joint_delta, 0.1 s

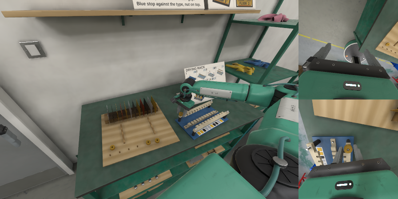R joints 76 84 -88 108 -95 79 -72, 473 -508 87, 0 1 -100, 99 12 0, 34. L joints 98 55 -87 107 97 -98 53, 553 288 263, 0 0 -100, 0 -100 0, 110. Torso joints 624. Base. Head -32 38. Camera 128 -46 627, 67 -41 -62, -53 -85 0

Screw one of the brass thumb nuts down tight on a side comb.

R490498511499499504213500 B500500500
